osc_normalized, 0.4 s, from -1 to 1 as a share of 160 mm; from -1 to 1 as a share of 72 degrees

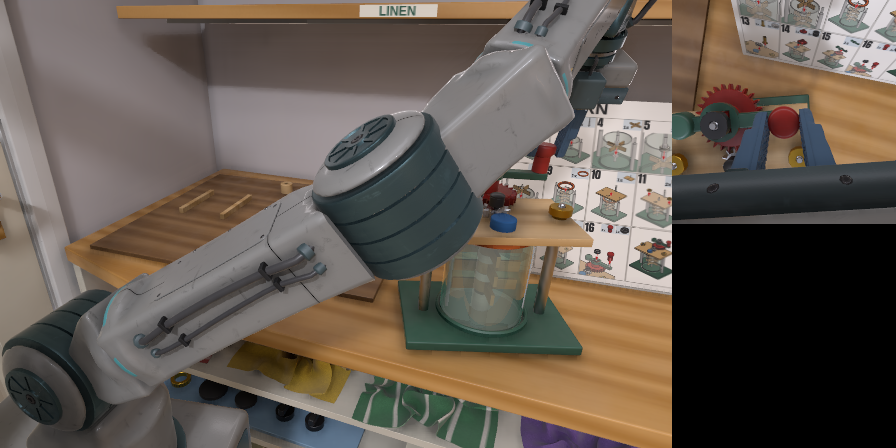R 359 -494 238, 33 7 -94, 14 -99 -2, 26. Base. Camera -259 -333 390, 89 17 -42, 19 -98 0

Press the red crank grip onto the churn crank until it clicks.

[0.005, 0.001, 0.035, -0.011, 0.001, 0.000, 0.98, 0.000, 0.000, 0.000]
